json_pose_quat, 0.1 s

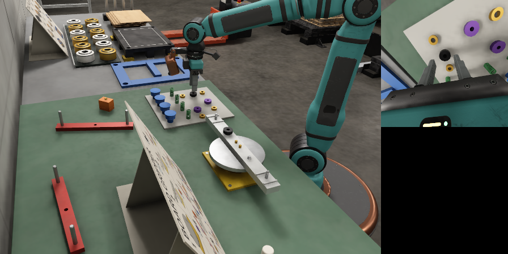R 446 -317 48, 0 0 -100, 21 98 0, 42. Base. Camera 941 796 632, -34 -77 -54, -92 38 4
{"arm": {"position": [0.446, -0.317, 0.048], "rotation": [0.000, -0.107, -0.994, 0.001], "gripper": 0.042}, "base": [0.000, 0.000, 0.000]}

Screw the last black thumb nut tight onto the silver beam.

{"arm": {"position": [0.447, -0.315, 0.036]}}
